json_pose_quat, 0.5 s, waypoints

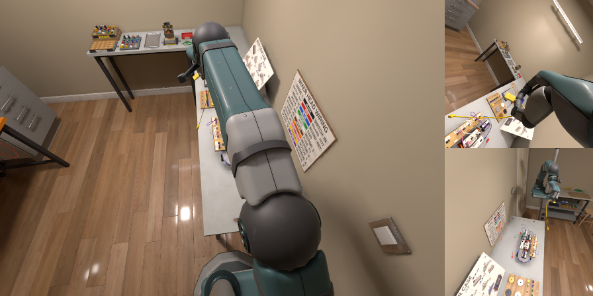R -46 772 555, 12 26 -96, -33 92 20, 0, tips 18 41 107, 19 52 109, 7 46 62. Base. Head 82 58. Camera -50 241 931, 7 52 -85, 99 -14 0
{"arm": {"position": [-0.046, 0.772, 0.555], "rotation": [0.083, -0.159, 0.977, 0.118], "gripper": 0.000, "thumb": [0.018, 0.041, 0.107], "index": [0.019, 0.052, 0.109], "middle": [0.007, 0.046, 0.062]}, "base": [0.000, 0.000, 0.000], "head": [1.432, 1.014]}

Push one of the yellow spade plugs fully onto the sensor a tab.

{"arm": {"rotation": [0.081, -0.156, 0.977, 0.119], "thumb": [0.020, 0.055, 0.098], "index": [0.022, 0.039, 0.099]}, "base": [-0.090, 0.007, -0.164]}
